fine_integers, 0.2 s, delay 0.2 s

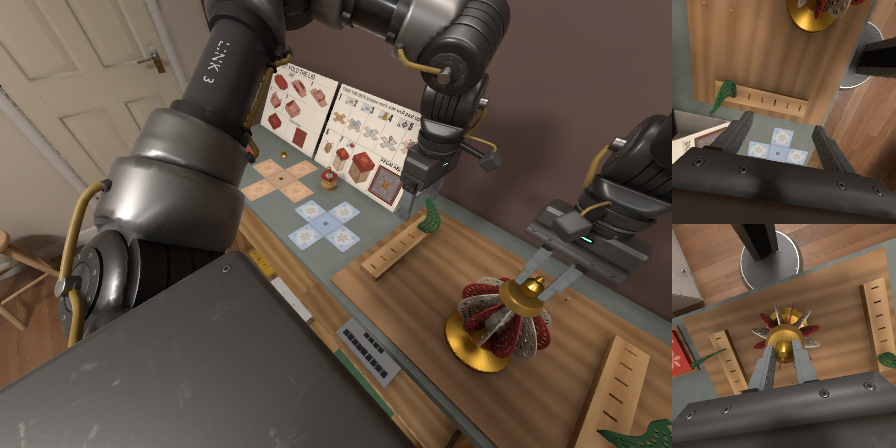R 470 -6 244, -21 3 -98, 13 99 0, 24. L 499 224 243, 0 0 -100, -100 4 0, 82. Base. Camera 106 58 594, 48 50 -72, 72 -69 0
46992,-562,24386,-1864,-29262,-201,2435,49926,22381,24283,-21761,22635,47,8234,0,0,0

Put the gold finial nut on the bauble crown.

47009,-537,23949,-1863,-29261,-205,25,49917,22405,24283,-21762,22635,42,8234,1,0,1
